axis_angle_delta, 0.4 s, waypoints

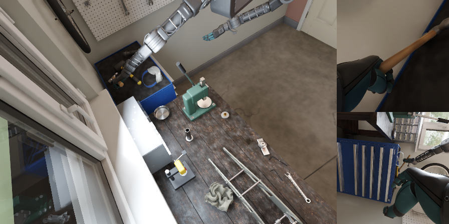R 232 -25 159, 86 15 -49, -12 99 8, 66, tips 17 15 125, 21 86 125, 4 106 126, -13 107 121. L 411 805 158, -14 38 -92, -54 -80 -25, 0, tips 7 -66 107, 13 -30 92, 5 -51 68, -8 -35 59. Base. Camera -682 1013 1243, 50 -24 -83, -68 -71 -20

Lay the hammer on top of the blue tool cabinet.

right position: 0.1 0.1 -0.1; rotation: 0.10 -0.03 -0.99 0.5; gripper: 6.6; thumb: 0.0 0.1 0.0; index: 0.0 0.1 0.0; middle: 0.0 0.0 0.0
left position: 0.1 -0.1 -1.2; rotation: -0.77 -0.64 0.00 1.1; thumb: 1.0 -1.5 -1.3; index: -0.5 0.3 -1.0; middle: 0.0 0.1 -0.5; ring: 0.0 -0.2 -0.6
base: 0.0 0.0 0.0
